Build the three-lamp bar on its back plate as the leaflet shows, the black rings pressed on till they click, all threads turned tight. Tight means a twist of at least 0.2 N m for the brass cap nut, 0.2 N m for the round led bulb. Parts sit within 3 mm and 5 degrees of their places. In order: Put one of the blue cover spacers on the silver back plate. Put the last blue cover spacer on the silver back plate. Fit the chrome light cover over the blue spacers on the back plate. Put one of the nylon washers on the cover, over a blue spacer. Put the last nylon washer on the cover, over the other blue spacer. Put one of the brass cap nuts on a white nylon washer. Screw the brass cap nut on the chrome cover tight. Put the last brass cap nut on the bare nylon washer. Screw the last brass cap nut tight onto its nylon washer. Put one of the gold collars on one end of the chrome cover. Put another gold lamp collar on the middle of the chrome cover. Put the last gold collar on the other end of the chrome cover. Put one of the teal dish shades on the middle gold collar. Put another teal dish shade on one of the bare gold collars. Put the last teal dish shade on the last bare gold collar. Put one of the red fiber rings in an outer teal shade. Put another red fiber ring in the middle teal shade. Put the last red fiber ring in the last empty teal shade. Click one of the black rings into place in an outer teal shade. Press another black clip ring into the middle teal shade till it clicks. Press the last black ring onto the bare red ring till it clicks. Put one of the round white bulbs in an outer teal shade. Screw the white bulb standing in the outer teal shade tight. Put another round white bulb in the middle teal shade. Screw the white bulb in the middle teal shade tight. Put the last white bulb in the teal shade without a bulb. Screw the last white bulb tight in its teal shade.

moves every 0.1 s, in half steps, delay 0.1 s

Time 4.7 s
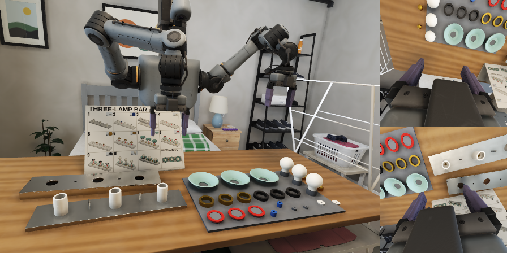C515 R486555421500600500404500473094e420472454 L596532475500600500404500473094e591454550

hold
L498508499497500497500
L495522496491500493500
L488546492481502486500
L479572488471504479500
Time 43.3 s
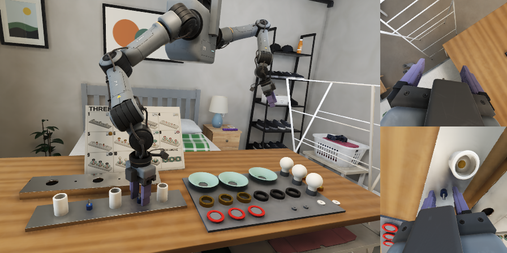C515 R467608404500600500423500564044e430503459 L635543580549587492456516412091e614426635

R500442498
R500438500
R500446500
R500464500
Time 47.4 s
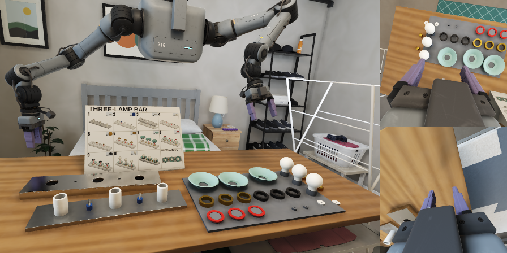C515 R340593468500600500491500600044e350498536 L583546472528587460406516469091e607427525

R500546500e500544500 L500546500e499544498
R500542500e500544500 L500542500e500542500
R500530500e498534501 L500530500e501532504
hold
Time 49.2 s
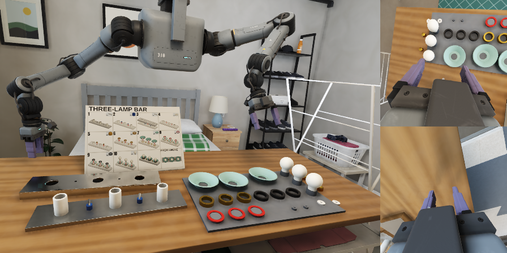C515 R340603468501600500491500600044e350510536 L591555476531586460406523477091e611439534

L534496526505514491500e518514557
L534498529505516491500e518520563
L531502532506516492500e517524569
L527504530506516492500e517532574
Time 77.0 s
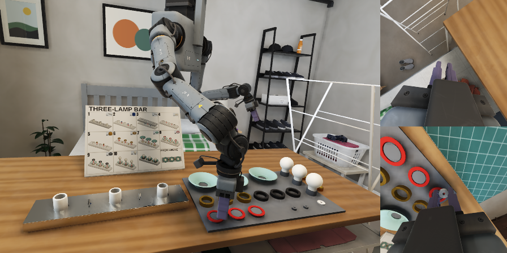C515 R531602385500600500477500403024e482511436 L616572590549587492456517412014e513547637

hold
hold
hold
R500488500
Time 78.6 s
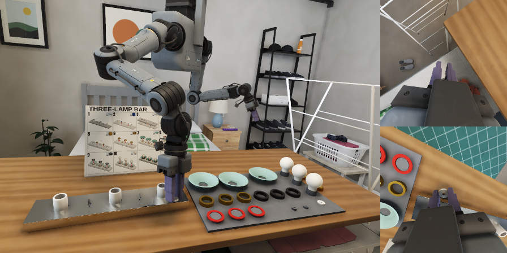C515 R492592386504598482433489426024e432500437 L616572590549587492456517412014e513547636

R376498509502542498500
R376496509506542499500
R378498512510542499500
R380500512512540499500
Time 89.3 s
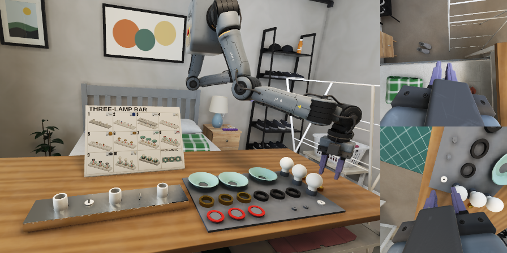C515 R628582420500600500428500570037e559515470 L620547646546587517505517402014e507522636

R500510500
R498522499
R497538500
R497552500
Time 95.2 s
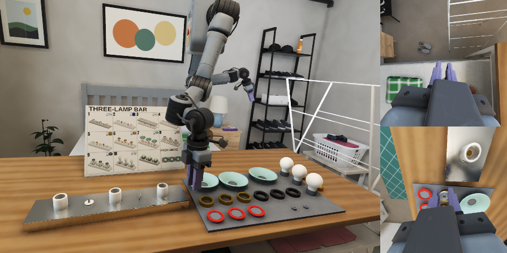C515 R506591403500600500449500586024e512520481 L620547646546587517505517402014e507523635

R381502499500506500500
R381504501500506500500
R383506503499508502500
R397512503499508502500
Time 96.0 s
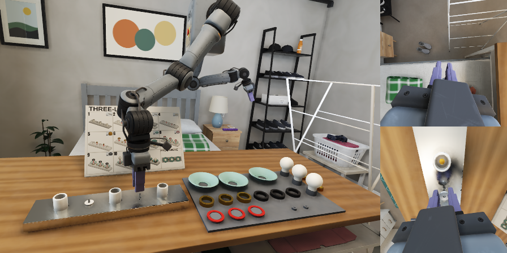C515 R465597404500600500457500590024e489508475 L620547646546587517505517402014e507523635

R500510500499500502500
hold
hold
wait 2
R500502500
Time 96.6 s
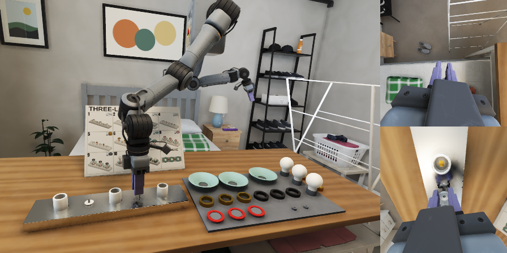C515 R465599404500600500457500590024e489508475 L620547646546587517505517402014e507522636

R501504498
R500506497
R500508497
R500510500
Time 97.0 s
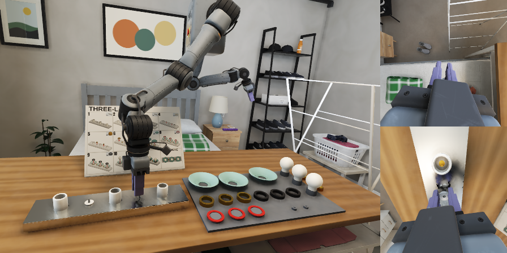C515 R465600403500600500457500590024e489508474 L620547646546587517505517402014e507522636

R500512500
R500512500
R500510500
R500510500
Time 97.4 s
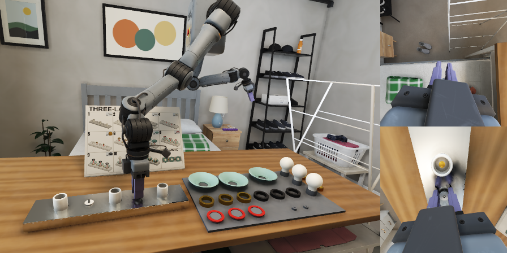C515 R465602403500600500457500590024e489508473 L620547646546587517505517402014e507522636

R500512500
R500510500
hold
hold
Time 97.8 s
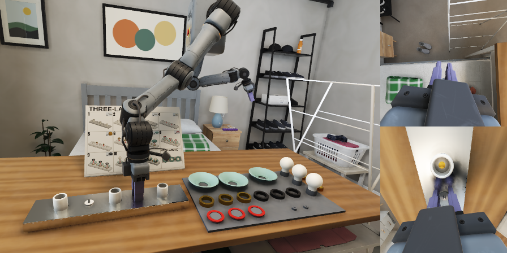C515 R465605403500600500457500590024e489508473 L620547646546587517505517402014e507522636

hold
hold
R500500500500500500510
hold
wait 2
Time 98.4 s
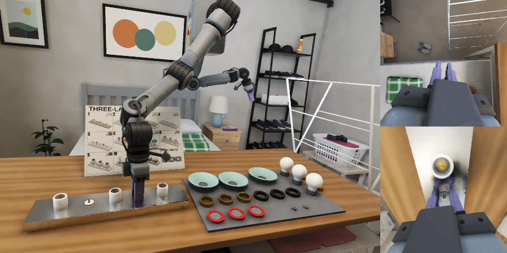C515 R465605403500600500457500590034e489508473 L620547646546587517505517402014e507522636

R500496500
R500484500
R503470500
R513458499
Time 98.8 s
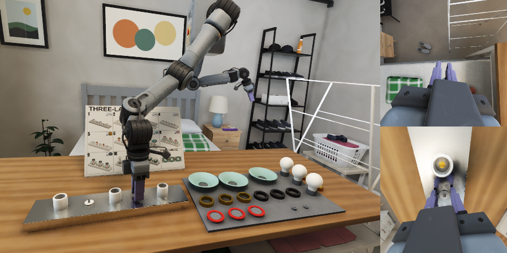C515 R465602403500600500457500590034e489508473 L620547646546587517505517402014e507522636

R531452498501502498500
R565462495
R595474491500502500500
R613484492500502500500
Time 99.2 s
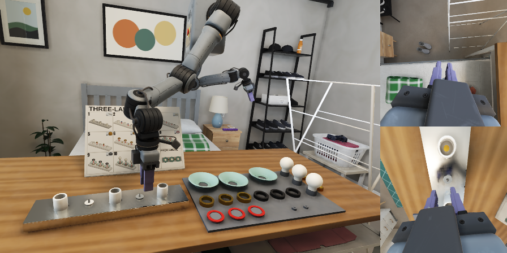C515 R472594403500600500458500591034e493511477 L620547646546587517505517402014e507522636

R617488495501504498500
R620492497
R623494499500502500500
R625496503500504500500
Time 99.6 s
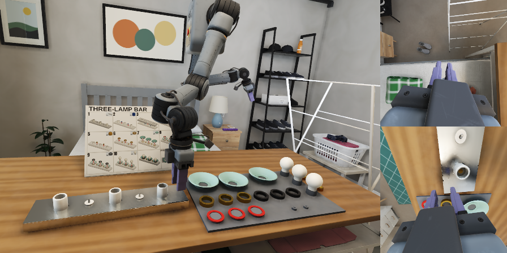C515 R501591401500600500460500592034e508518479 L620547646546587517505517402014e507522636

R626496506e562516512
R623496509500502500500e554512514
R621494512500504500500e550510516
R623494516e547508516
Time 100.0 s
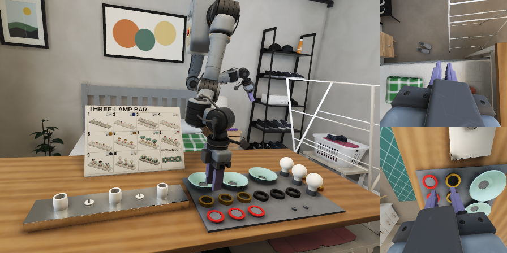C515 R528589403500600500462500593034e521522482 L620547646546587517505517402014e507523636

R621494520500504500500e542504517
R620496524e536504515
R621496527501502498500e532502510
R620494531501504498500e529500508
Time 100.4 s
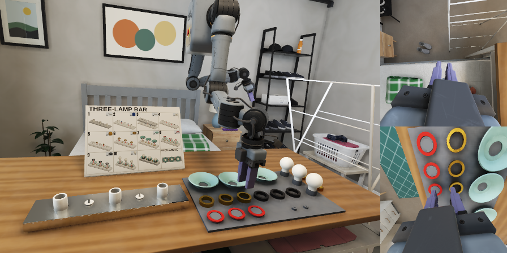C515 R552588407500600500465500593034e530524486 L620547646546587517505517402014e507522636

R619494533e525500506
R618494537500502500500e525500503
R616494541500504500500e526500499
R614494544e526498494
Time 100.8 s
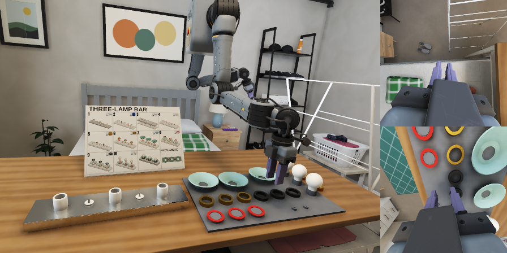C515 R578587414500600500467500594034e536523487 L620547646546587517505517402014e507522636

R614494547498502499500e527498497
R615494549498504499500e531496498
R611496554501504498500e534496497
R610494556e540492496
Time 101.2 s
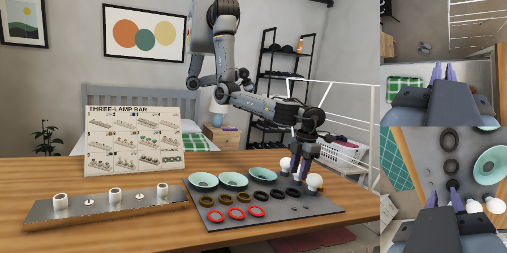C515 R606586426499600500470500595034e542523486 L620547646546587517505517402014e507522636

R609498558500502500500e542492493
R605506560500504500500e545490492
R598518559
R585530553500502497500
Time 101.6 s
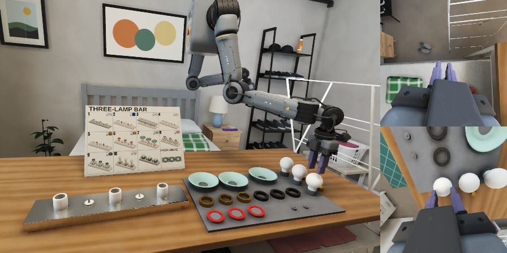C515 R630586439499600500472499596034e552521484 L620547646546587517505517402014e507522636

R568542546
R551560536500502500500e547482496
R534568524
R518554513
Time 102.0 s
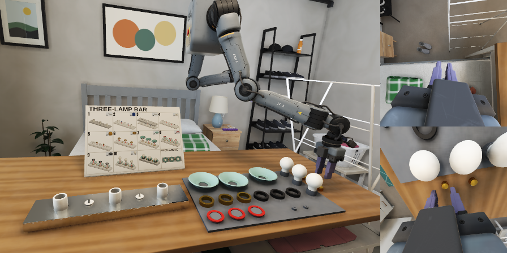C515 R643595448499600500473500596034e563517482 L620547646546587517505517402014e507522636

R503536502
hold
R500504500
hold
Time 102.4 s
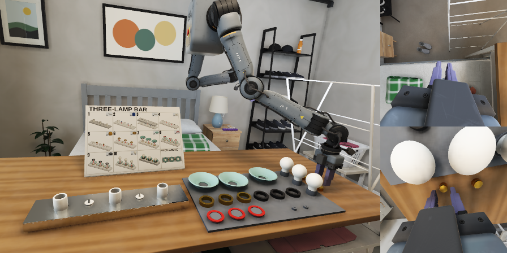C515 R645604449500600500473500596034e568515481 L620547646546587517505517402014e507522636

hold
hold
R502508501500500500503
R502518501
R500524500
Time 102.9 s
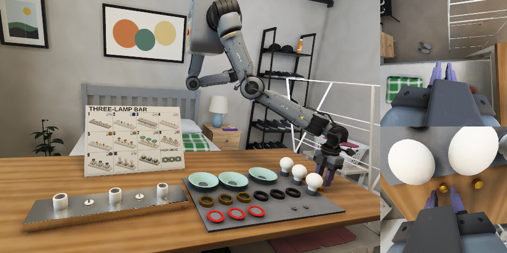C515 R645605449500600500473500596034e569514481 L620547646546587517505517402014e507522636

R498528499
R500526500
R503518500
hold
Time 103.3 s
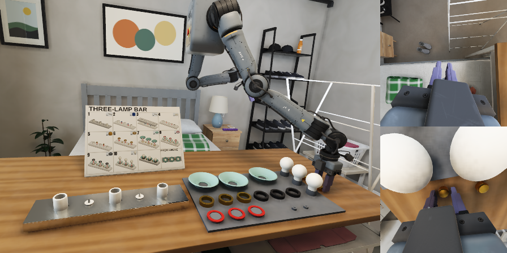C515 R645610449500600500473500596037e572512480 L620547646546587517505517402014e507522636

R500502500
hold
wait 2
R500500500498500499485
hold
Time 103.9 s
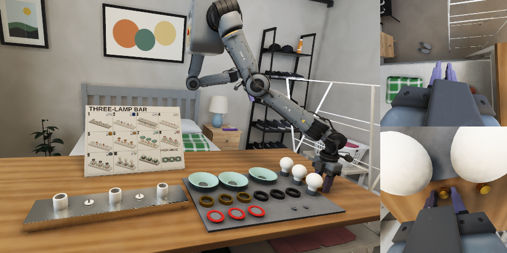C515 R646612449500600500473500596037e573512480 L620547646546587517505517402014e507522636

hold
hold
hold
hold
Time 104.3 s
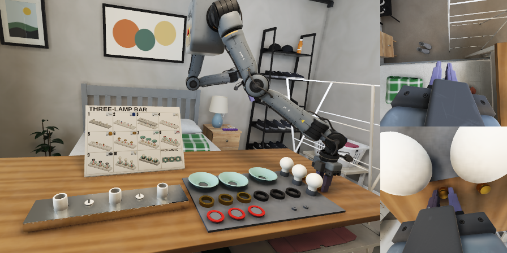C515 R645612449500600499473501596025e573512480 L620547646546587517505517402014e507522636

R500492500
R500480500500500500495
R497456498502498501500
R489428492502494501500
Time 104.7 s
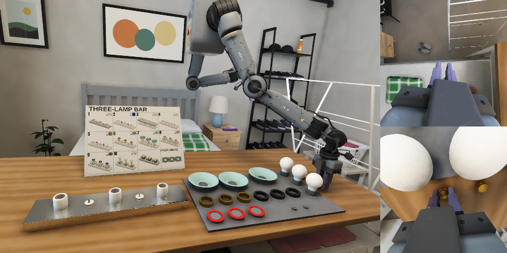C515 R645608449500600500473500596025e571513480 L620547646546587517505517402014e507522636

R477416484500490500500
R463422476500484500500
R450436467502476501500
R439448459502468501500
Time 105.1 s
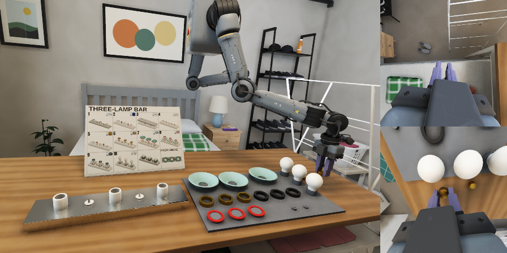C515 R639591445501600500464500593024e560518484 L620547646546587517505517402014e507523635

R421462449499462502500
R404480442499454502500
R395494438502450501500e457508502
R391502440502448501500e463506501
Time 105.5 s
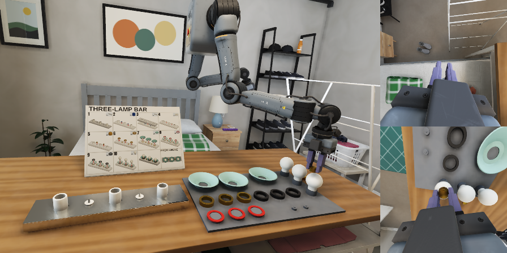C515 R624584435501600500440501580024e550522486 L620547646546587517505517402014e507523635

R390504441500448500500e464506502
R388506447500448500500
R385506451500448500500
R386508453500448503500
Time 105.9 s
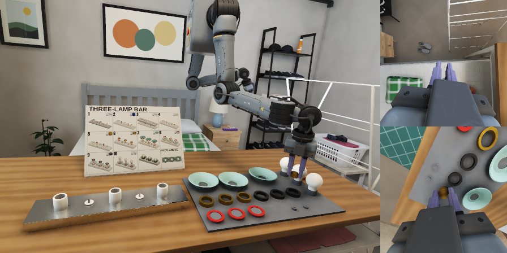C515 R596585421501600500411501546024e542523487 L620547646546587517505517402014e507522635

R385506455500446503500
R382504458500446500500e474498481
R382506463500446500500e470498484
R381506467499446502500e470500494
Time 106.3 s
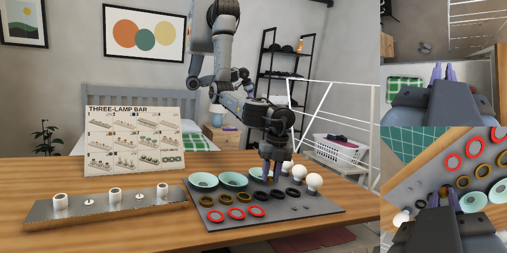C515 R574586413501600500401501512024e536523485 L620547646546587517505517402014e507522635

R380506471500448500500e472500498
R378506475500448500500e469498495
R379506478499446502500e465498495
R376506481499446502500e461496492
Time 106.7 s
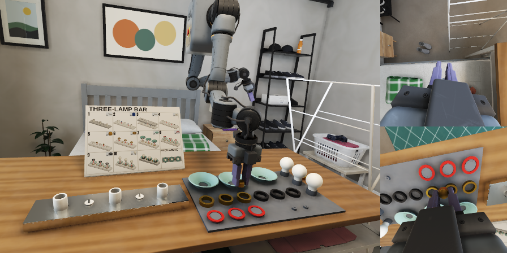C515 R544588406501600500406501467024e530523483 L620547646546587517505517402014e507522635

R377504484499446502500e460494491
R377504486499446502500e453490491
R377506491499446502500e445486488
R374506494499446502500e426480484
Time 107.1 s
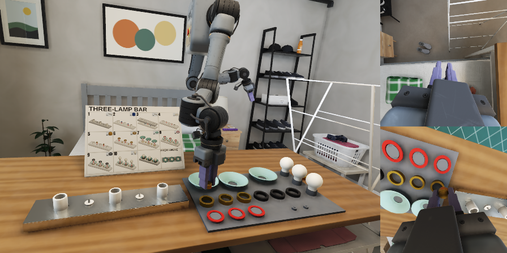C515 R516589402500600500427500432024e520522481 L620547646546587517505517402014e507523635

R375506500500448500500
R376504502500448500500
R376506505500448500500
R377508508500450500500
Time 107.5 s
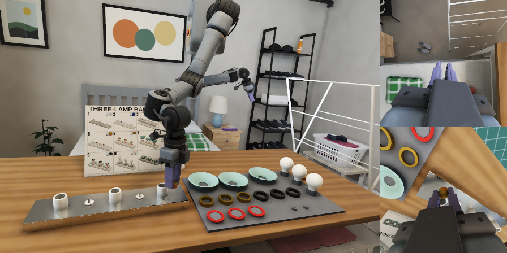C515 R489591402500600500460500408024e501516478 L620547646546587517505517402014e507523635

R391514508500456500500
R413520509499464502500
R444524507499476502500
R475528504
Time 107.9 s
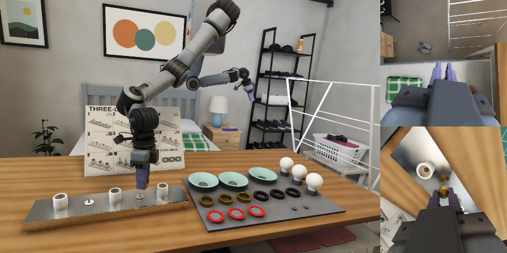C515 R467595404500600500490500401024e485506475 L620547646546587517505517402014e507523635

R494522501500498500500
R502512501
R500502500
hold
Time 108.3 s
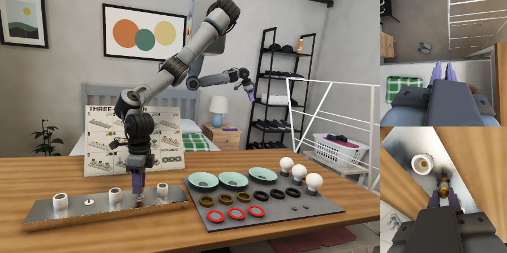C515 R465598404500600500492500400024e484504474 L620547646546587517505517402014e507523636

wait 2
R500502500
R500506500
R500510500
R500512500
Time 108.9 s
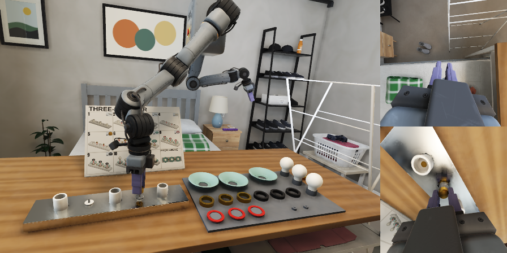C515 R465599404500600500492500400024e484504474 L620547646546587517505517402014e507523636

R501512498
R500512500
R500510500
hold
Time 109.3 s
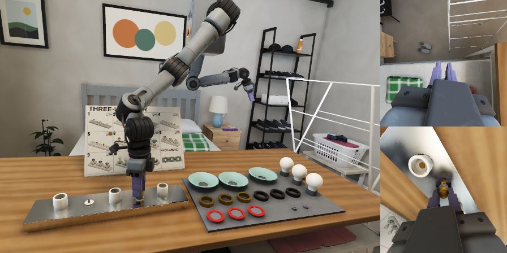C515 R465602404500600500492500400025e484504473 L620547646546587517505517402014e507523636

hold
R500500500
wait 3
R500500500500500500510
R500500500500500500509
hold
hold
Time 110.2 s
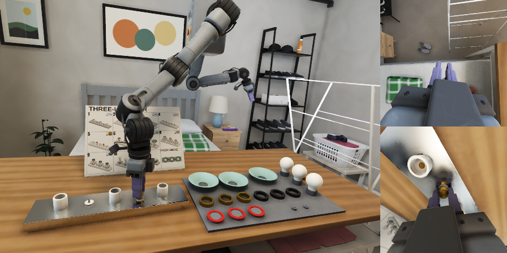C515 R465602404500600500492500400024e484504472 L620547646546587517505517402014e507523636

hold
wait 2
R503502500
R504504501
hold
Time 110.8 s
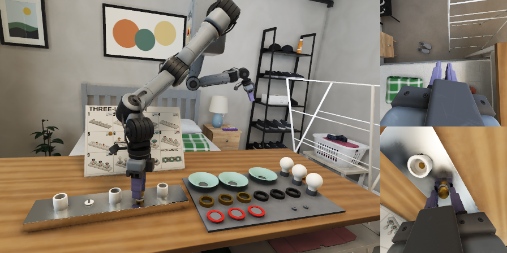C515 R465602404500600500492500400033e484504472 L620547646546587517505517402014e507523636

hold
hold
R501500498500456500500
R501500498500412500500
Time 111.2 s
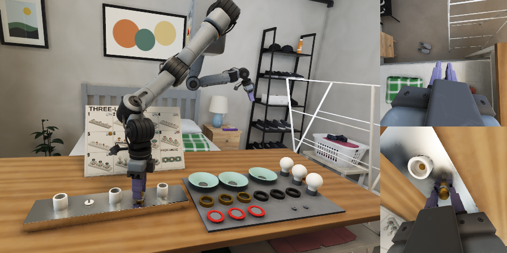C515 R466603404500600500496500400033e485504473 L620547646546587517505517402014e507523636

R498498499500398500500
R499500502500398500500e480478491
R499500502500398500500
R500500500501398498500
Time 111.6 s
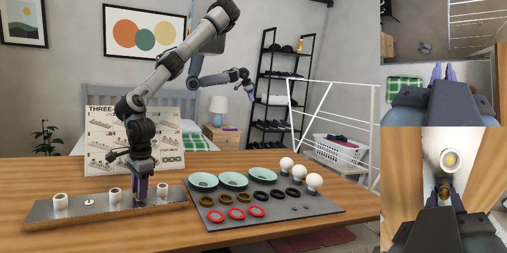C515 R466603404499600500567500426033e480499470 L620547646546587517505517402014e507523636

R500498497501398498500
R500498500498406499500e486482492
R500500503498442499500
R500502503500480500500
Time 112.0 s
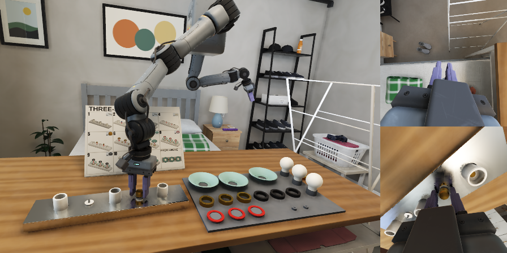C515 R466602404500600500599500488033e476494467 L620547646546587517505517402014e507523636

hold
hold
R499500502500500500488
hold
